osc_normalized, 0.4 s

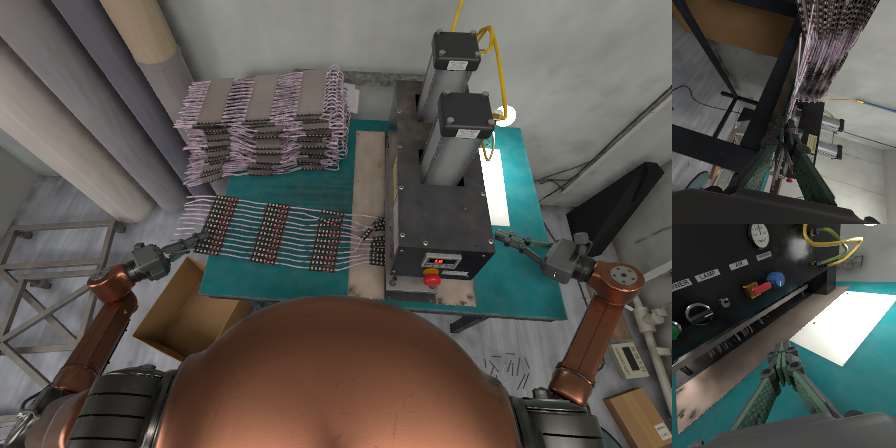R 505 -433 863, 57 73 -37, 79 -62 0, 0. L 469 426 807, 63 -76 -12, 8 -9 99, 3. Camera 85 4 1692, 46 3 -89, 7 -100 0

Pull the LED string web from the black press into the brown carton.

[0.000, 0.000, 0.000, 0.000, 0.000, 0.000, 1.00, 0.000, 0.000, 0.000, 0.000, 0.000, 0.000, 1.00]
